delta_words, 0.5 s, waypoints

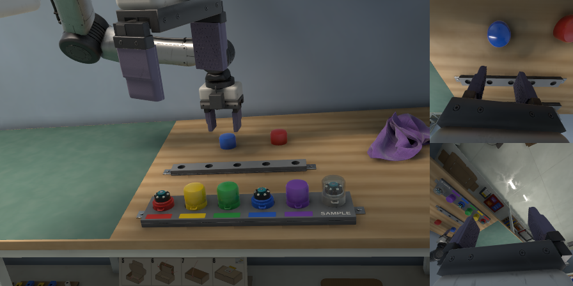R -49 118 454, 0 100 0, -59 0 -81, 94. L -22 414 1037, 0 100 -1, 96 0 -30, 54. Base. Camera 500, -5 41 91, 99 11 0

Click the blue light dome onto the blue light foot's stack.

R right 0 L right 1 down 33 away 57 cw 1 B500500500
